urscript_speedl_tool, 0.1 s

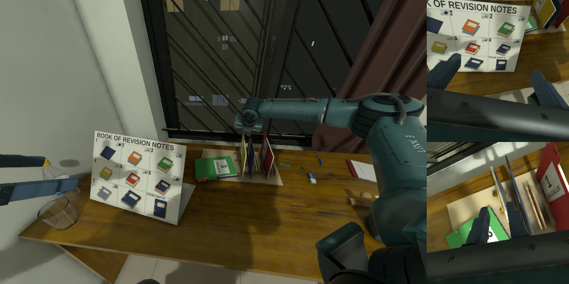R 153 341 601, 7 81 59, 97 8 -23, 27. L -304 193 190, 31 63 71, 90 5 -44, 110. Base. Camera 1306, 0 55 84, 100 0 0

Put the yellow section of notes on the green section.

speedl(in_tool([0.000, 0.007, 0.022, 0.06, -0.13, -0.29]), a=5) # right
rq_move(191) # right
speedl(in_tool([0.000, 0.000, 0.000, 0.00, 0.00, 0.00]), a=5) # left
rq_move(0) # left
set_base([0.000, 0.000, 0.00])
